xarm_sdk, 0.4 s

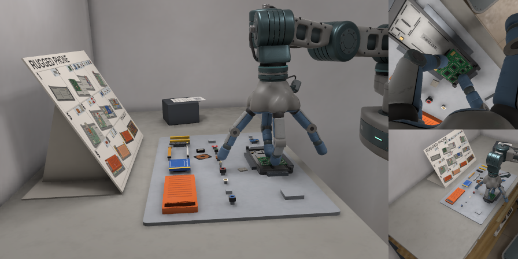R 426 172 38, 0 0 -100, -11 99 0, 32, tips 0 -25 157, 107 0 150, 0 25 157, -107 0 150. Camera 524 933 286, 9 -97 -24, -100 -8 -4
arm.set_servo_cartesian([426.4, 172.1, 38.0, 180.0, -0.1, -173.5])
arm.set_gripper_position(167)
arm.move_thumb(0.0, -25.3, 157.0)
arm.move_index(107.3, 0.0, 150.3)
arm.move_middle(0.0, 25.3, 157.0)
arm.move_ring(-107.3, 0.0, 150.3)

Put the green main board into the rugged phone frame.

arm.set_servo_cartesian([426.2, 172.3, 28.0, 180.0, 0.0, -173.5])
arm.set_gripper_position(88)
arm.move_thumb(0.0, -22.3, 155.9)
arm.move_index(106.9, 0.0, 150.5)
arm.move_middle(0.0, 20.9, 155.6)
arm.move_ring(-106.9, 0.0, 150.5)
